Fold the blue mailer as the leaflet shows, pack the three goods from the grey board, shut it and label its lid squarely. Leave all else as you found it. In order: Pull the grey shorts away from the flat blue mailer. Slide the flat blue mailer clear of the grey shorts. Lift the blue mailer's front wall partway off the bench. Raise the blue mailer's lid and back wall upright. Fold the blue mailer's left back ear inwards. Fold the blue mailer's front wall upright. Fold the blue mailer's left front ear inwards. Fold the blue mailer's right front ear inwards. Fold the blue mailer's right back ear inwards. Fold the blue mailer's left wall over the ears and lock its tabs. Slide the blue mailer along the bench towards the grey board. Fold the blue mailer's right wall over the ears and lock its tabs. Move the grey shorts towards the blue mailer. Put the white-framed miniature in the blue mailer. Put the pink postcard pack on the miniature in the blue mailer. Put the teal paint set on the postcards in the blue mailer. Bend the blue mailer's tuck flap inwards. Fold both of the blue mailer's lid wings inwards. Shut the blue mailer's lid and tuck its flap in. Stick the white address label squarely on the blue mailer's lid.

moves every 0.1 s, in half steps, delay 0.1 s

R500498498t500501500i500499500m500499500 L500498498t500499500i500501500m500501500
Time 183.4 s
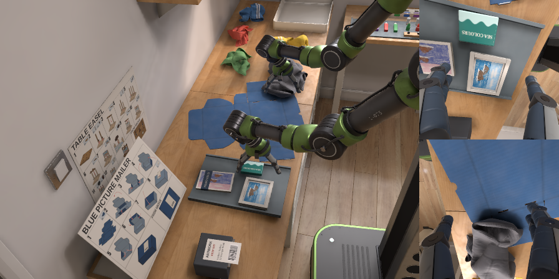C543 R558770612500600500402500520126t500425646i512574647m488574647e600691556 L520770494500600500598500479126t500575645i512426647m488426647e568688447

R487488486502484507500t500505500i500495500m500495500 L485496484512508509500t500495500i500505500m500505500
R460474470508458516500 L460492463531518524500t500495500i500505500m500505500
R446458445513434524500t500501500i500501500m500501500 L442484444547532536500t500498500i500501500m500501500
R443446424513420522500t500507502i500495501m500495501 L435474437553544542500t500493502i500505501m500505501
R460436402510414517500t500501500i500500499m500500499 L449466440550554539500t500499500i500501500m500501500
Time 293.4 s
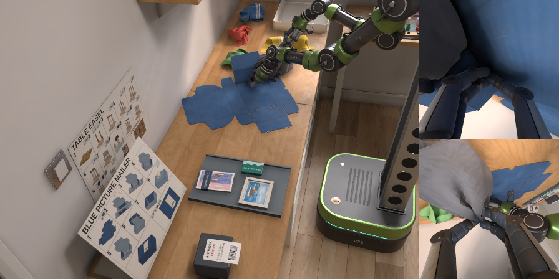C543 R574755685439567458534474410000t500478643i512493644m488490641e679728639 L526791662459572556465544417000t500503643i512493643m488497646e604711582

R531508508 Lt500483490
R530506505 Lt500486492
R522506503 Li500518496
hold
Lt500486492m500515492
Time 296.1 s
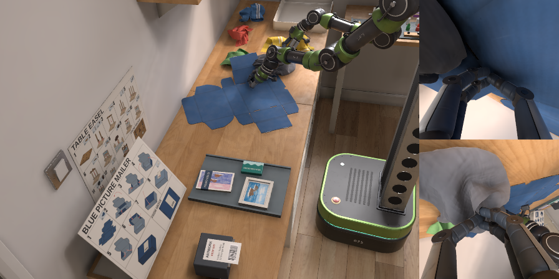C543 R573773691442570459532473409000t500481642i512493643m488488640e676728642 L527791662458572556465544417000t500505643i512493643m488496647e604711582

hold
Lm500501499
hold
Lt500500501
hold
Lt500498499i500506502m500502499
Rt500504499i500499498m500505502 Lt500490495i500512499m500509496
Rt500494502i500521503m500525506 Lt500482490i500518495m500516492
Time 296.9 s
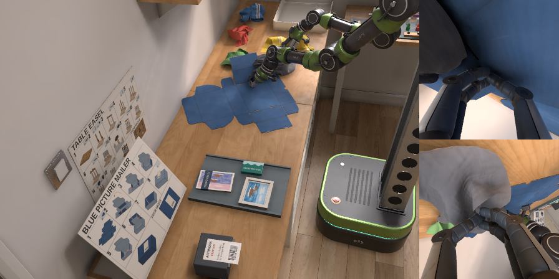C543 R572773691442570459532473409000t500481642i512493643m488488640e676728643 L527791662458572556465544417000t500504643i512493643m488496646e604711582

Rt500484504i500533504m500543507 Lt500482490i500519495m500516492
Rt500482503i500537503m500538504 Li500518495m500516492
Ri500525501m500524501
Rt500493501i500515500m500514500
Rt500497501m500507500
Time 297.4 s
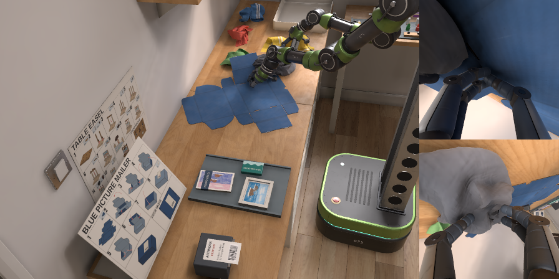C543 R572773691442570459532473409049t500464645i512531647m488530647e676728643 L527791662458572556465544417000t500499641i512494643m488498645e604711582

Rt500499500 Lt500490494i500514497m500512494
Rt500501500 Lt500496498i500510500m500507497
Lt500502501i500505502m500501499
Lt500504502i500502503m500499500
Lt500504501
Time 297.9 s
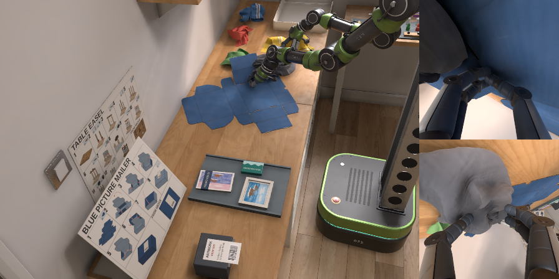C543 R572773691442570459532473409055t500464646i512535647m488535647e676728643 L527791662458572556465544417000t500502643i512494643m488497646e604711582

hold
hold
R495500503
R495494503 Li500504502
R493476502499502496500
R492458500499502494500
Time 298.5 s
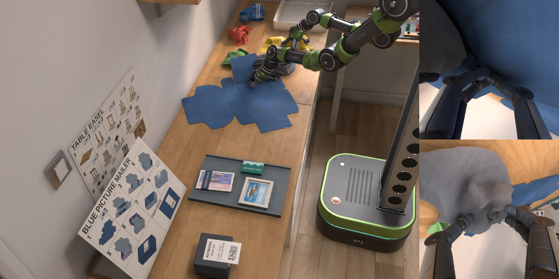C543 R572773691442570459532473409055t500464646i512535647m488535647e676728643 L527791662458572556465544417000t500504643i512493643m488497646e604711582

R488446499502500490500
R483442496502500490500
R469452490505500489500
R455468483505502487500 Lm500499500
R442480475506502483500
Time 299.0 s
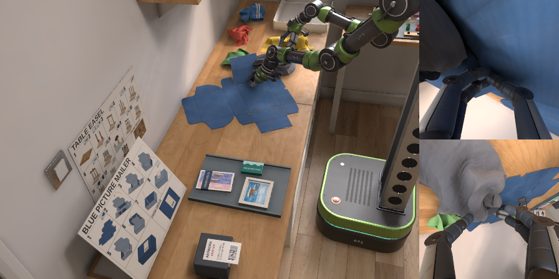C543 R570763690445574460530473409055t500464646i512535647m488535647e673728645 L527791662458572556465544417000t500504643i512493643m488497646e604711582

R436486474508504483500
R449490479
R470496488504502493500
hold
hold
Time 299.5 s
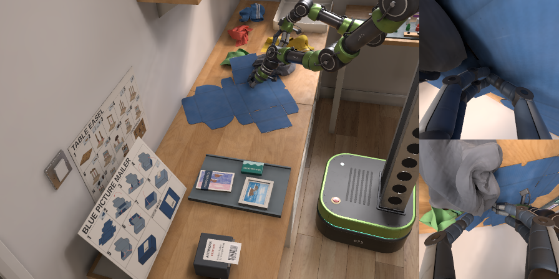C543 R561759686452580465526474407055t500464646i512535647m488535647e665728648 L527791662458572556465544417000t500504643i512493643m488496646e604711582

hold
R484514506501500496500t500498500i500503500m500502500
R470524511501500494500t500493500i500507500m500507500
R459532517502500492500
R454534518502500492500
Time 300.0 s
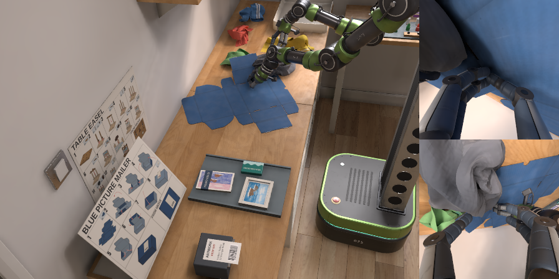C543 R558761687454581465525474407062t500460646i512539647m488539647e663727649 L527791662458572556465544417000t500504643i512493643m488496646e604711582

R457534516502500492500 Lm500501500
R462536511502500492500
R471538507
R481542503
R485544501
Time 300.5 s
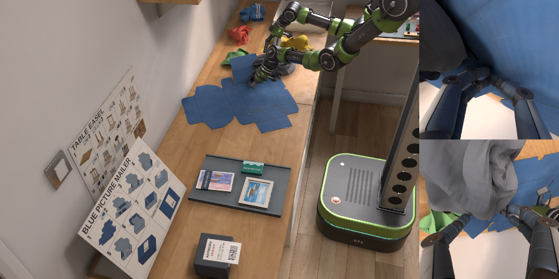C543 R551768689458584466524474406068t500457646i512542647m488542647e655726653 L527791662458572556465544417000t500504643i512493643m488497646e604711582

R488546497
R486546497
R486546497
R488546497 Lt500500501
R488542499
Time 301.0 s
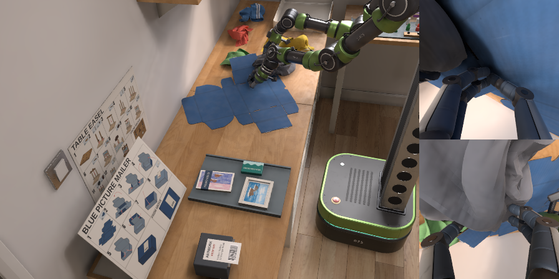C543 R549777688458584466524474406068t500457646i512542647m488542647e654725653 L527791662458572556465544417000t500504643i512493643m488497646e604711582

R492532500
hold
hold
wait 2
Rt500505500i500495500m500495500
hold
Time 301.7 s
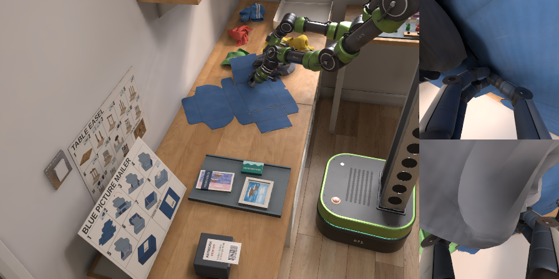C543 R548781688458584466524475406068t500457646i512542647m488542647e653725653 L527791662458572556465544417000t500504644i512493643m488496646e604711582

Rt500505500i500495500m500495500
Rt500505500i500495500m500495500
Rt500505500i500495500m500495500
Rt500505500i500495500m500495500
Rt500505500i500495500m500495500
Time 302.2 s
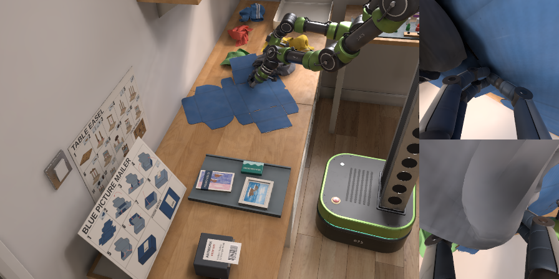C543 R548781688458584466524475406053t500464646i512535647m488534647e653725653 L527791662458572556465544417000t500504644i512493643m488496646e604711582

Rt500505500i500495500m500495500
Rt500505500i500494500m500495500
Rt500506500i500494500m500495500
Rt500506500i500494500m500495500
Rt500506500i500494500m500495500
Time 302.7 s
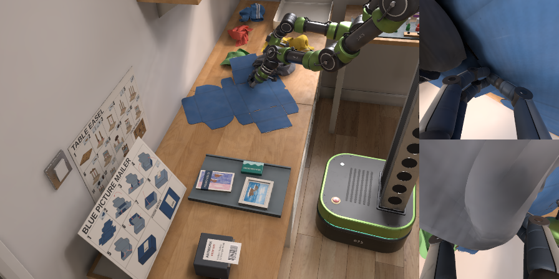C543 R548781688458584466524475406040t500471646i512528647m488527647e653725653 L527791662458572556465544417000t500504644i512493643m488496646e604711582

Rt500506500i500494500m500495500
Rt500506500i500494500m500495500
Rt500506500i500493500m500495500
Rt500507499i500493499m500495500
Rt500507499i500493499m500494500
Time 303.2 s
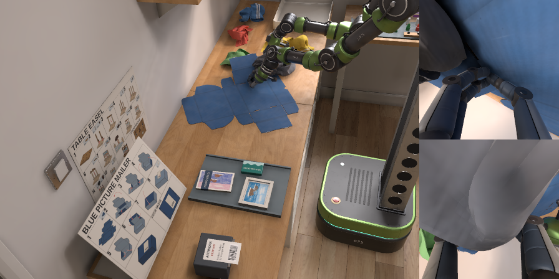C543 R548781688458584466524475406026t500478646i512521648m488520647e653725653 L527791662458572556465544417000t500504644i512493643m488496646e604711582

Rt500507499i500493499m500494500
Rt500506500i500493500m500494500
Rt500506500i500494500m500494500
Rt500506499i500493499m500494499
Rt500507499i500492499m500494500
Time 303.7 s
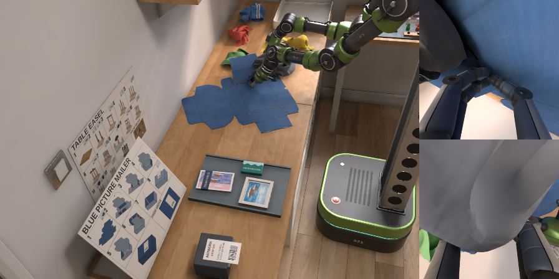C543 R548781688458584466524475406012t500484647i512515648m488512647e653725653 L527791662458572556465544417000t500504644i512493643m488496646e604711582

Rt500502499i500492499m500494500
Ri500492499m500494500
Ri500496498m500493499
Rm500493499
Rt500507497i500493497m500495498
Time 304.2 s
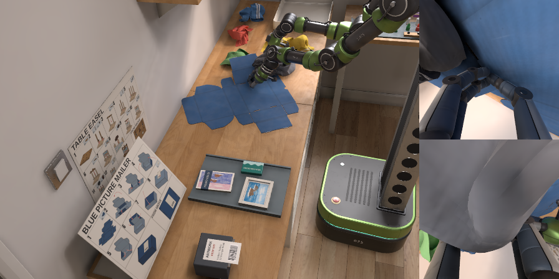C543 R548781688458584466524474406008t500483647i512511648m488506648e653725653 L527791662458572556465544417000t500504644i512493643m488496646e604711582

Rt500516493i500486494m500490494
Rt500523489i500480491m500484491
Rt500524488i500479491m500483491
hold
Ri500481491
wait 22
R503502503
R509500504
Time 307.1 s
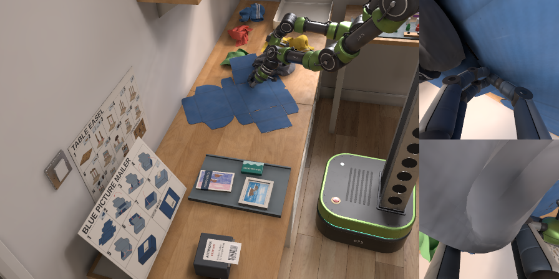C543 R548781688458584466524475406002t500487645i512507647m488504646e653725653 L527791662458572556465544417000t500504644i512493643m488496646e604711582

R515498506
R517498506
R519500505m500483491
R521500505
R523500508 Lt500497498i500507501m500504498
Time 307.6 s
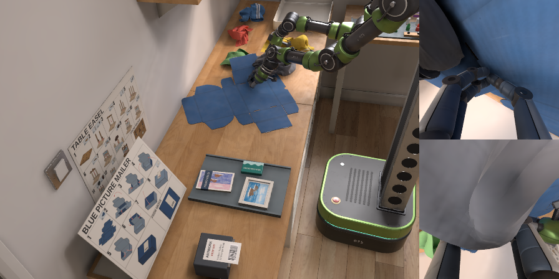C543 R551780689457584466524475406002t500487645i512507647m488504647e655726653 L527791662458572556465544417000t500504644i512492643m488496646e604711582

R525500508 Lt500489494i500514498m500510495
R527498509 Lt500482489i500520494m500516491
R529500509499500498500 Lm500516491
Lt500486492i500520495
Lt500486492
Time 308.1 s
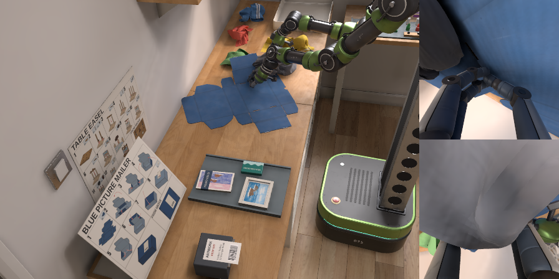C543 R554779689457584466525474407002t500487645i512507647m488505647e658726652 L527791662459572556465544418000t500499641i512493643m488498645e604711582

hold
Li500519495
Lt500492496i500515498m500511495
Lt500498499i500510500m500506498
Lt500504502i500505502m500501500
Lt500505502i500504503m500499500
R513500507 L507542487
R509492513 L507544489t500503501
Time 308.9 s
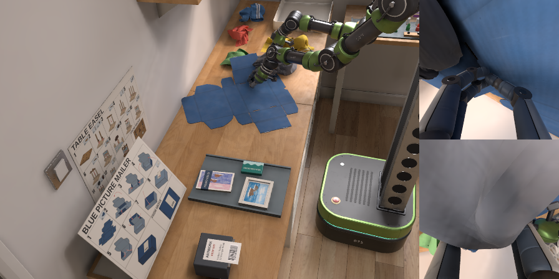C543 R554779689457583466525474407002t500487645i512507647m488505647e658726652 L527791662459572556465544417000t500502643i512492643m488496646e604712582

R506484516
R503480519 L507546489i500506502
R501478521
R501476523m500481489
R499474520
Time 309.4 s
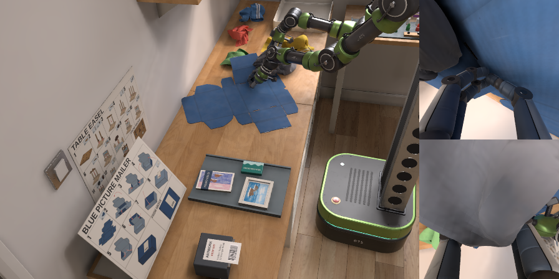C543 R554776691458584465525474407002t500487645i512507647m488506648e657726653 L527791662459572556465545418000t500503643i512491643m488496646e604711582

R500472518500500500500 Lt500503500
R499472512500500502500
R498470508 Lt500503501
R499468504499500504500 Lt500502501
R497468503499500504500
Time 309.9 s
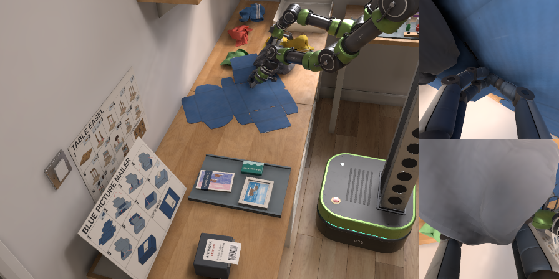C543 R552771692457583465525474407002t500488645i512507647m488507648e656725654 L527791662459572556465545418000t500505643i512491643m488497646e604711582

R498468501499502506500 Lt500497499i500508501m500502499
R496468501 Lt500489495i500514499m500509496
R496468499499502504500 Lt500482490i500520495m500516492
R494466499501500504500
R495466495501500506500m500480489 Lt500486492m500515492
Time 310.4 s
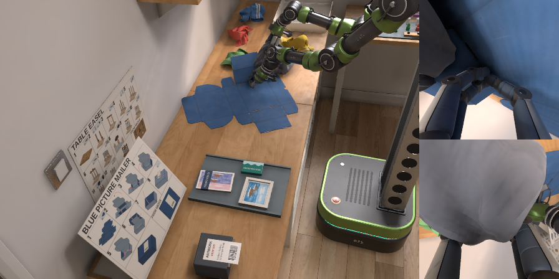C543 R551766690455582464525474407001t500489644i512507647m488507648e656726653 L527791662459572556465545418000t500499641i512492642m488498645e604711582

R496468493
R494468490499500506500 Lm500515492
R494468490 Lt500487493
R492468490499500506500 Lt500492496i500515498m500511495
R493468488 Lt500498500i500510501m500506498
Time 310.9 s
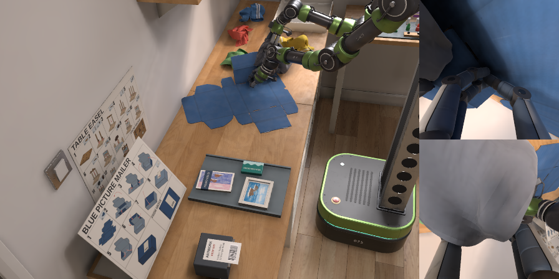C543 R550761687453580464527474407000t500489644i512507647m488506648e656726652 L527791663459572556465545418000t500498641i512493642m488498645e604711582

R493466488501502506500 Lt500504502i500505503m500501500
R493466488 Lt500505502i500504503m500499500
R494470492499502506500 Lt500504501
R494476499 Lt500503501i500505503
R497480503499500504500 Lt500503501
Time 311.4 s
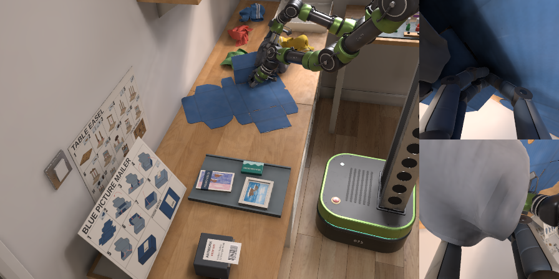C543 R548758683451579464527474407000t500489644i512507647m488506648e657726651 L527791662459572556465544418000t500503643i512491643m488497646e604711582

hold
hold
hold
hold
hold
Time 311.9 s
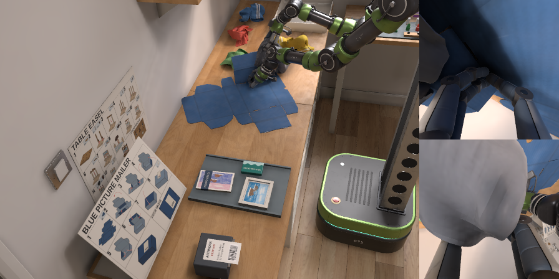C543 R548757682451579463527474407000t500489644i512507647m488506648e657726651 L527791662459572556465544418000t500503643i512491643m488497646e604711582

R500476508 Lt500498499i500508502m500502499
R502468509 Lt500490495i500515499m500509496
R502462509 Lt500483490i500520496m500516492
R504458509
R506460510i500482491 Li500520496m500515492
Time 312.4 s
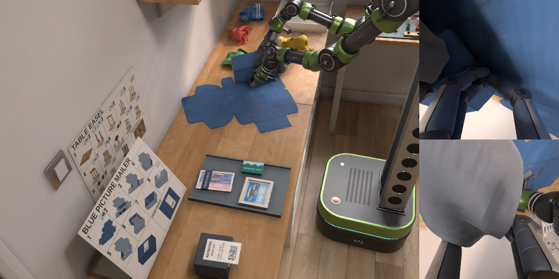C543 R548755683451579463527474407000t500491644i512506647m488505647e657726651 L527791662459572556465545418000t500499641i512492642m488498645e604711582

R504462509m500481489 L508546485t500487493i500519496
R503466511t500519490
Lt500487493m500515492
Lt500492496i500515499m500510495
Ri500484491 Lt500498499i500510501m500505498
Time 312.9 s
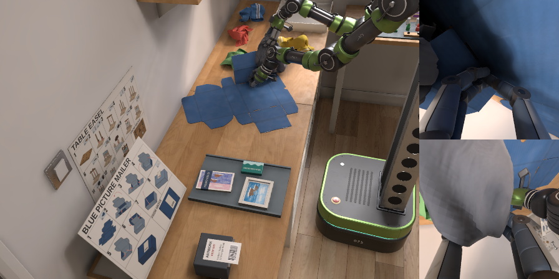C543 R549752683451579463527473407000t500491644i512504646m488504648e656726652 L527791663459572556465545418000t500498641i512493642m488498645e604711582

Lt500504502i500505503m500501500
Lt500506502i500504503m500499500
hold
Li500505503
Lm500499500
hold
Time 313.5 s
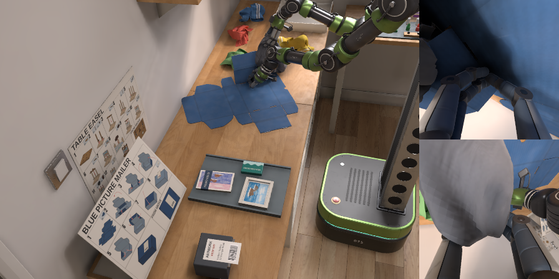C543 R549752683451579463527473408000t500491644i512503646m488504647e656726652 L527791662459572556465545418000t500503642i512491643m488497646e604711582

R508484510
R517488513501502504500 Lt500503501
R525492514501502506500 Li500506503
R531494516
R531496516501502506500
R533496516501502506500 Lt500499500i500508502m500501499
